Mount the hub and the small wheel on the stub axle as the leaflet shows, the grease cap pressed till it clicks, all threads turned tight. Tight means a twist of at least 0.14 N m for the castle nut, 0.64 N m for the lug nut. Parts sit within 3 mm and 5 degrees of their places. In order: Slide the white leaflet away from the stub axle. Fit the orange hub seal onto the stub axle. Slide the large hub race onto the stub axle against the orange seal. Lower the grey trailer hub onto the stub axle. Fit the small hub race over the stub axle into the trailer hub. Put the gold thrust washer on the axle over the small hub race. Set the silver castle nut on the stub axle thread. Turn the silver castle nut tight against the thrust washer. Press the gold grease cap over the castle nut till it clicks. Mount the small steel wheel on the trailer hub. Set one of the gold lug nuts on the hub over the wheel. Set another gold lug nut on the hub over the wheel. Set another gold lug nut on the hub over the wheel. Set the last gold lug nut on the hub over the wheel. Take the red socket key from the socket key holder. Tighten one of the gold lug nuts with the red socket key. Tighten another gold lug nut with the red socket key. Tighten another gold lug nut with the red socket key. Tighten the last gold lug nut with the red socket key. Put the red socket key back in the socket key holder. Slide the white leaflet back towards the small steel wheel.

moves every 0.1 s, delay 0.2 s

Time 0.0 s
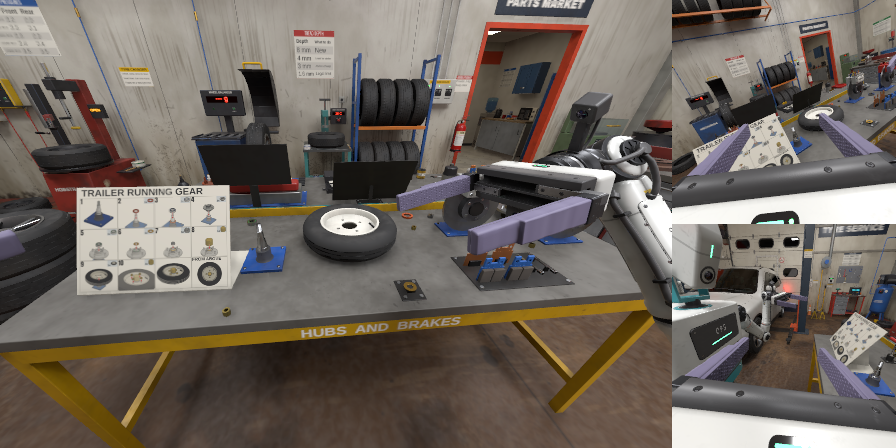C529 R528531309405517474476514596128e613572277 L406528302534507594592516465128e387598230 E495529

hold
R500498500 L500498500
R500492500e500492500 L500492500e500492500
R500484500e500484500 L500484500e501484500
R500478500e500479500 L500478500e500479500
R500475500e500476502 L500475500e496475501
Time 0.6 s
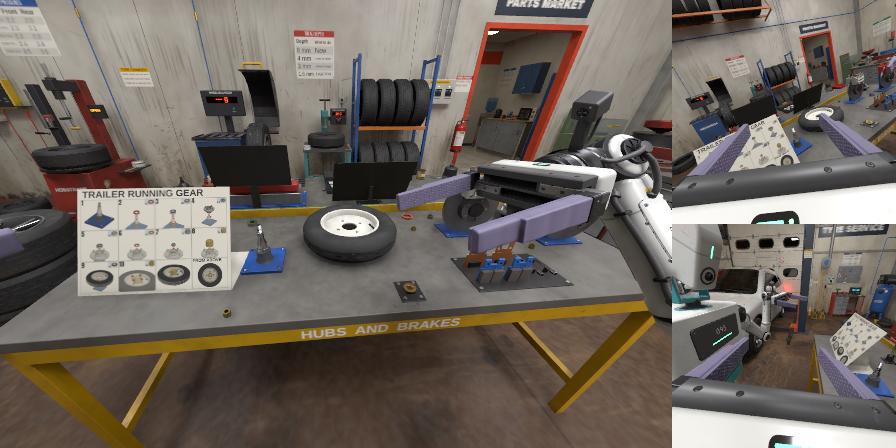C529 R528531309405517474476514596128e613572277 L406527302534507594592516465128e387597230 E495529

R500475500e499477502 L500476500e496476501
R500479500e500480501 L500479500e499479500
R500482500e500481499 L500481500e501481500
R500481500e500481499 L500481500e501481500
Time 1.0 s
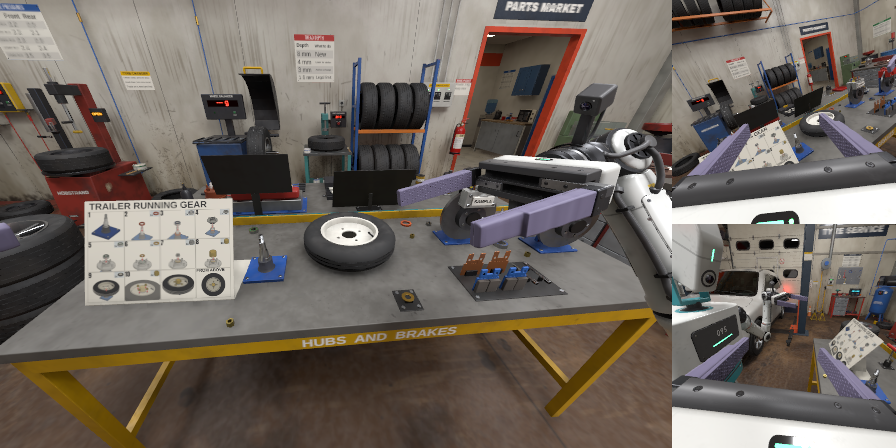C529 R528529309405517474476514596128e613572278 L406526302534507594592516465128e386597230 E495529

R500480500e500480500 L500481500e501481499
R500480500e500480500 L500480500e500480499
R500481500e500480499 L500481500e501481500
R500486500e501483497 L500486500e505485500
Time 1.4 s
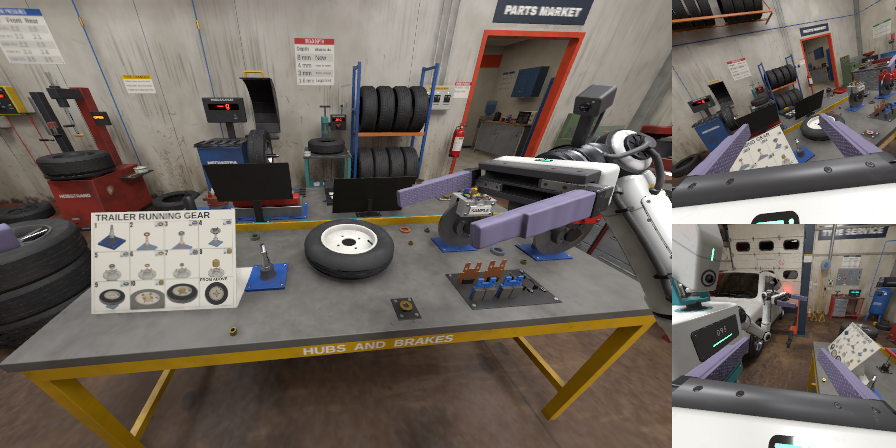C529 R528529309405517474476514596128e613571278 L406526302534507594592516465128e386596230 E495529

R500493500e501490497 L500493500e506493499
hold
hold
hold
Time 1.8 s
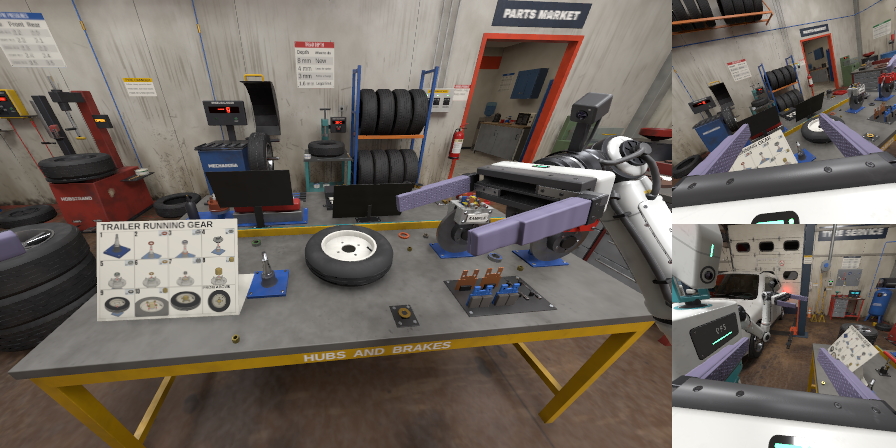C529 R528531309405517474476514596128e613572277 L406528302534507594592516465128e387598230 E495529

hold
hold
B501500497
B502500491
B503500482
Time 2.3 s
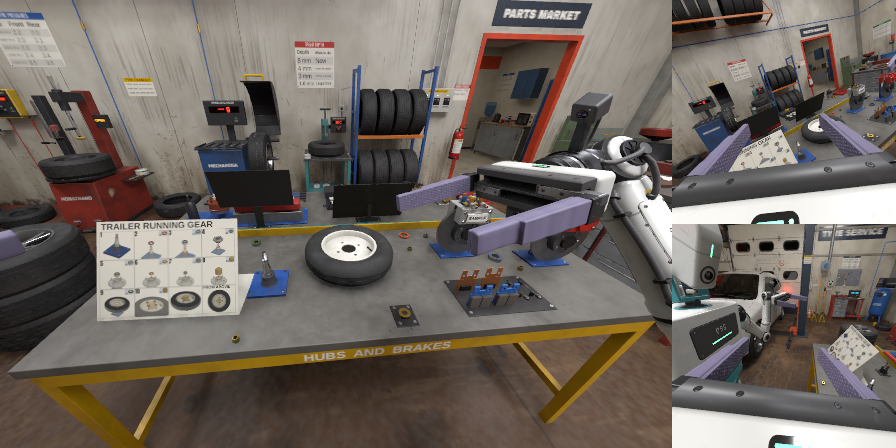C529 R528531309405517474476514596128e613572277 L406528302534507594592516465128e387598229 E495529

B505500474
R501500500 B506500466
L501500501 B508500459
B509499451
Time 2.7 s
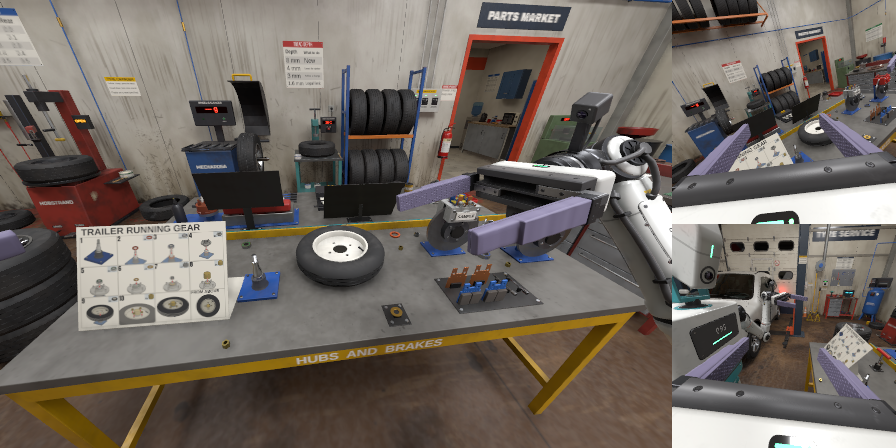C529 R528531309405517474476514596128e614572276 L406528302534507594592516465128e388598232 E495529

B510499445
R501500500 B511499439
B513500434
L500500501 B513499429
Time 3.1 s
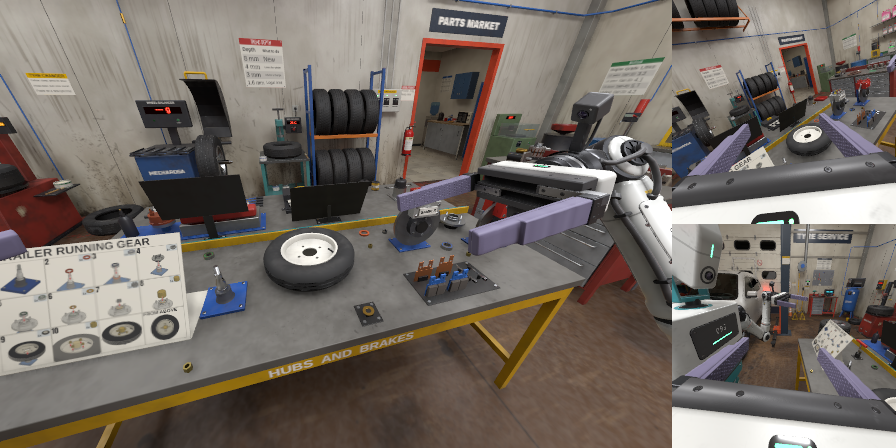C529 R528531309405517474476514596128e613572277 L406528302534507594592516465128e387598229 E495529

B514499425
B514499423
R501500500 B515499421
B515499420
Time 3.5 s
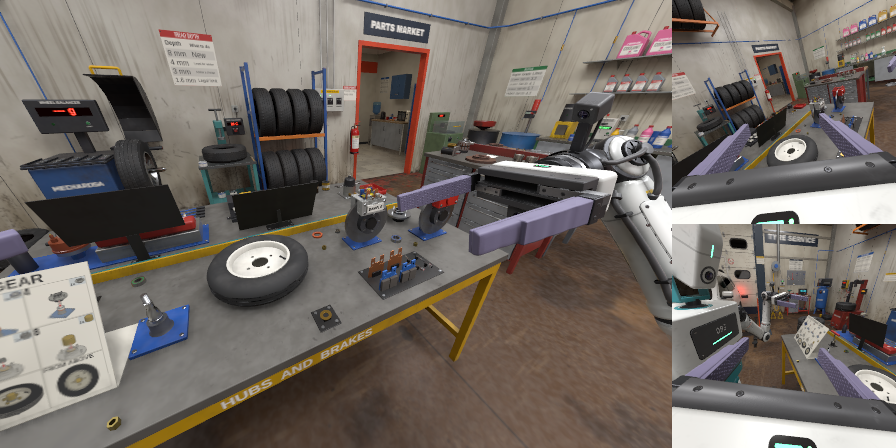C529 R528531309405517474476514596128e613572277 L406528303534507594592516465128e387598230 E495529

L501500500 B515499419
B515499420
B515499422
B514499424
